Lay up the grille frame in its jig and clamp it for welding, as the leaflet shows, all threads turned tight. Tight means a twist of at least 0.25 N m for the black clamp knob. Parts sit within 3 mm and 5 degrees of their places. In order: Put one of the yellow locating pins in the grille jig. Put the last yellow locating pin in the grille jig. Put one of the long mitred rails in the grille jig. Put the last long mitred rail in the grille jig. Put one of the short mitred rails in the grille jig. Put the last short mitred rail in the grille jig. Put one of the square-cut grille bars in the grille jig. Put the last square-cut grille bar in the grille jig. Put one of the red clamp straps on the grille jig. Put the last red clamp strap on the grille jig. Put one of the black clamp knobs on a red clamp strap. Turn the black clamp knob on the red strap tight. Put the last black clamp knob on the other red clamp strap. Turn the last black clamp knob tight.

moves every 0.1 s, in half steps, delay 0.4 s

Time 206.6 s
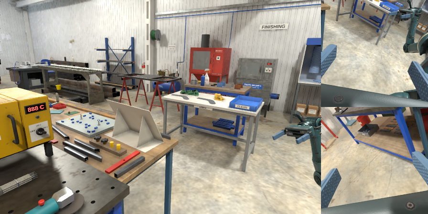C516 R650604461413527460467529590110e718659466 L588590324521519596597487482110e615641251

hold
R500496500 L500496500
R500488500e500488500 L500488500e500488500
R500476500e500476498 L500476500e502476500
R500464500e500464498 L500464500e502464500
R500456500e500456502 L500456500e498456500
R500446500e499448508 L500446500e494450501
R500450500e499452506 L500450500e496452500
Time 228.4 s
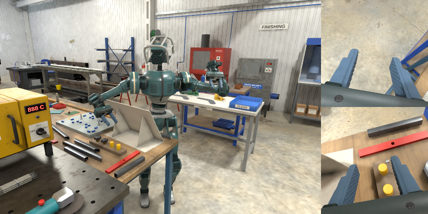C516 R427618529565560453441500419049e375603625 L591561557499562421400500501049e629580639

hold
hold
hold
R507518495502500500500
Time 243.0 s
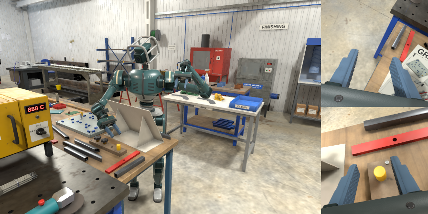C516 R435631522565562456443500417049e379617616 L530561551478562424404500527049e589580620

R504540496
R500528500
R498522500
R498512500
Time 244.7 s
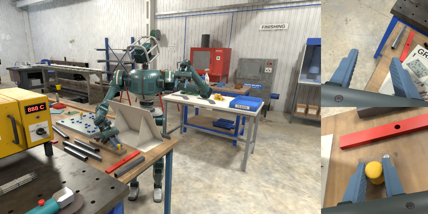C516 R440650519566562457444501417024e386620615 L530561551478562424404500527049e589580620

R493408507
R480396520500504500500
R457406542500510500500
R433430563500514498500
R419458576500516498500e428516571
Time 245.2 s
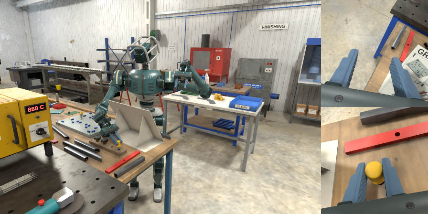C516 R440641519566562457444501417024e386619615 L530561551478562424404500527049e589580620

R413478581500518500500e430516585
R410494585500520500500e431512597
R410502585500520498500
R410506585500520498500
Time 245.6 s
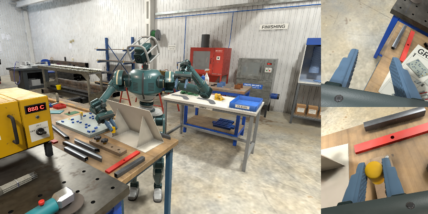C516 R429623529562562451437501422024e374617619 L530561551478562424404500527049e589580620

R408508585500520500500
R408508586500520500500e452482622
R408508585500520500500e466480623
R408508585502518500500e485484623
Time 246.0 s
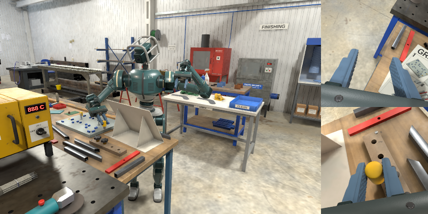C516 R409622547554561442426501432024e359619640 L530561551478562424404500527049e589580620

R408506585500518500500e507494619
R406508584500520500500e528508614
R406508586500522500500e543514603
R404508586500522500500
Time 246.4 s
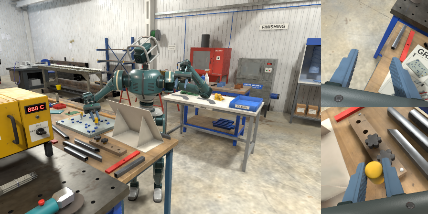C516 R390623566545561435417501444024e348616666 L530561551478562424404500527049e589580620

R404508586502520500500
R404508586502520500500
R404508586500522500500
R404510588500522500500
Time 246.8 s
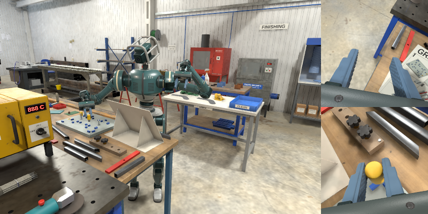C516 R368624586533561428409501459024e356618695 L530561551478562424404500527049e589580620

R404510588500520500500
R404508588500520500500
R404508590500522500500
R404508590500522500500
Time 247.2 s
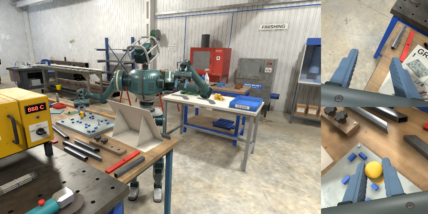C516 R350624602523561425404501471024e364619706 L530561551478562424404500527049e589580620

R404510590500522500500
R404516588500520500500
R408526586500520500500
R415542579500520500500
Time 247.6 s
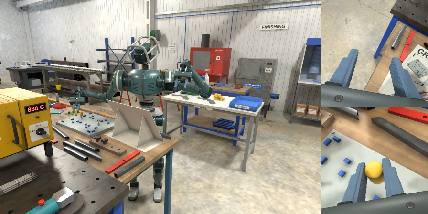C516 R330626621512561422401501485024e372618714 L530561551478562424404500527049e589580620

R426556570502518500500
R451556547
R476550521500506502500
R493530507
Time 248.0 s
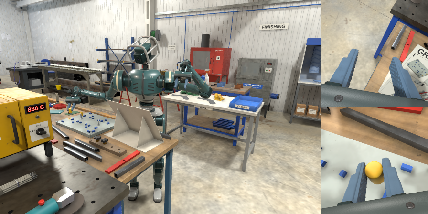C516 R310630639501561421400501500024e373616717 L530561551478562424404500527049e589580620

hold
R500500500
hold
hold
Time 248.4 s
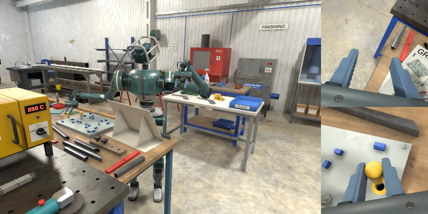C516 R302641648495561421400500507024e374617716 L530561551478562424404500527049e589580620

hold
R502500502
R503502506
R503502510502500500500
R503504508
R502508504
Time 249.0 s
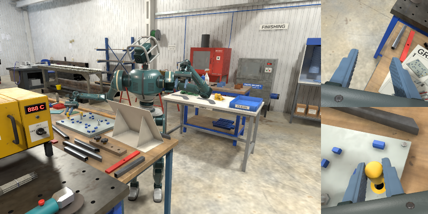C516 R302641648494562421400500507024e374618716 L530561551478562424404500527049e589580620

R502510502
R500510500
R500510500
R500510500
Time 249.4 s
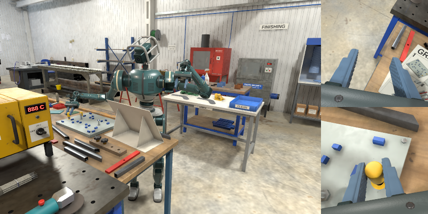C516 R302642649494562422400500507024e375618717 L530561551478562424404500527049e589580620

R500510500
R500510500
R500510500
R500510500
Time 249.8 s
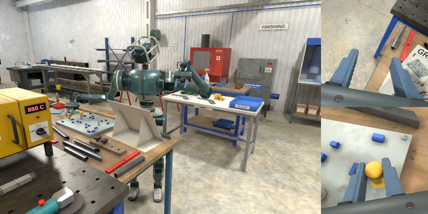C516 R302645649494562422400500507024e376618716 L530561551478562424404500527049e589580620

R500510500
R500508500
hold
hold
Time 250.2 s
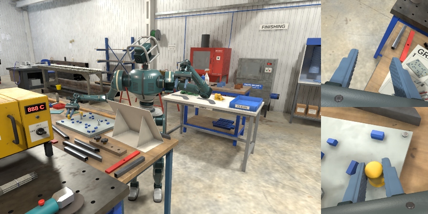C516 R302647649494562422400500507024e376619716 L530561551478562424404500527049e589580620

R500500500
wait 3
R500500500500500500513
R500502500
hold
R502502500
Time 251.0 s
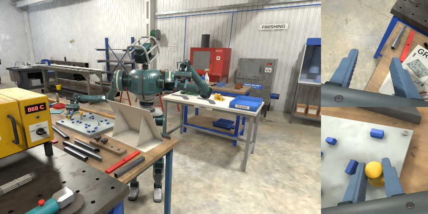C516 R302648649494562422400500507023e376619716 L530561551478562424404500527049e589580620

hold
hold
R500472500
R500442498500498500500
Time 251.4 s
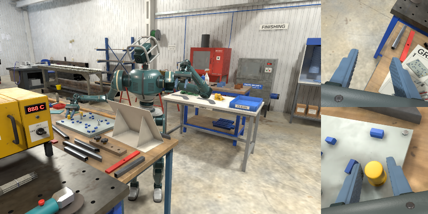C516 R302648649494562422400500507036e376619715 L530561551478562424404500527049e589580620

R506416485502494500500
R514404465502490498500
R527420435504482498500
R540450406504474500500
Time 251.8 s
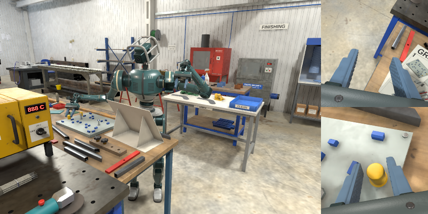C516 R302644649494562422400500507036e376619716 L530561551478562424404500527049e589580620

R546478390504468500500
R547496386506466501500
R547506386506466503500
R546510388506468503500
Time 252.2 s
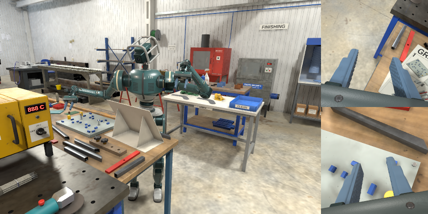C516 R308626636505564424400500494036e366611716 L530561551478562424404500527049e589580620

R544512388506468503500
R544514388504468502500
R545514386504466502500
R544512390504468502503
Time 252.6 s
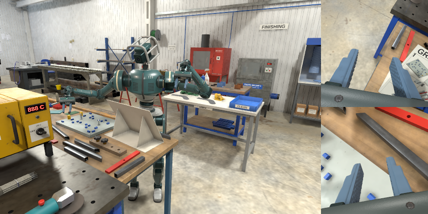C516 R317626614521567429404500472036e356608708 L530561551478562424404500527049e589580620

R536510407504474502500
R528510427502478502500e472462428
R525508436502480502500
R523506440502484502500
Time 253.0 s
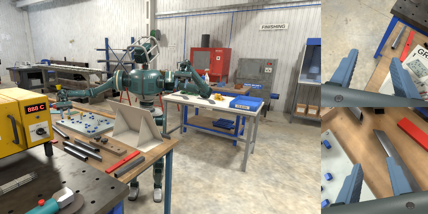C516 R327630590537571439414501449037e344602691 L530561551478562424404500527049e589580620

R518506446502486504500
R516506447500486504500e509526433
R518506448500486502500e522550428
R522508442502484502500e532552413
